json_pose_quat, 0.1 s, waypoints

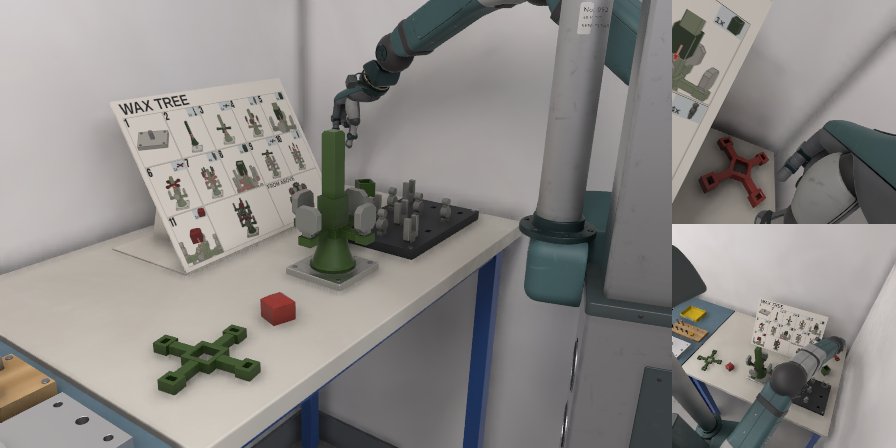R 456 632 936, 0 16 -99, 65 75 12, 23, tips 15 20 125, 15 71 125, 6 44 74. Base. Camera -824 184 1220, 89 32 -34, 34 -94 1
{"arm": {"position": [0.456, 0.632, 0.936], "rotation": [0.029, -0.343, -0.936, -0.073], "gripper": 0.023, "thumb": [0.015, 0.020, 0.125], "index": [0.015, 0.071, 0.125], "middle": [0.006, 0.044, 0.074]}, "base": [0.000, 0.000, 0.000]}

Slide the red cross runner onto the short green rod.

{"arm": {"position": [0.487, 0.664, 0.886], "rotation": [0.119, -0.453, -0.877, -0.105], "gripper": 0.017, "thumb": [0.015, 0.021, 0.124], "index": [0.015, 0.066, 0.124], "middle": [0.006, 0.043, 0.075]}}
